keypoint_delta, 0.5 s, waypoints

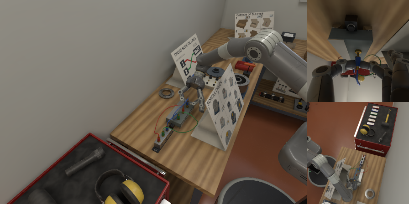R 178 704 779, -40 70 -59, 83 1 -55, 7, tips 0 -17 157, 30 94 177, 0 14 160, -30 94 176. Camera 783, -3 66 75, 100 4 0

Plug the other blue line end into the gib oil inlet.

R500506500506500496494500504t500521487i500500500m500468475r500500500
